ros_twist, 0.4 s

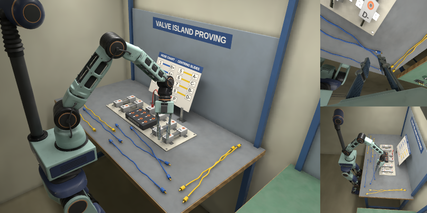R 445 -166 134, -26 -29 -92, 74 -67 0, 30. Base. Camera -257 -981 899, 56 67 -48, 77 -63 2

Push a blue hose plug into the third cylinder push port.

twist: {linear: {x: -0.109, y: -0.155, z: -0.030}, angular: {x: -0.44, y: 0.33, z: 0.45}}
gripper: {position: 0.030}
cmd_vel: {linear: {x: 0.000, y: 0.000}, angular: {z: 0.000}}
